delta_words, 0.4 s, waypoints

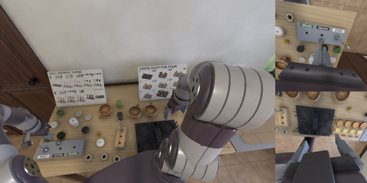R 194 531 324, 1 100 0, 92 -1 38, 94. L -501 665 255, 1 100 1, -100 1 -5, 5. Base. Head -22 48. Camera 1704, 0 74 67, 100 0 0

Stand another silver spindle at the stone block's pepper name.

R right 1 L left 1 down 10 tipaway 0 close 5 B500500500
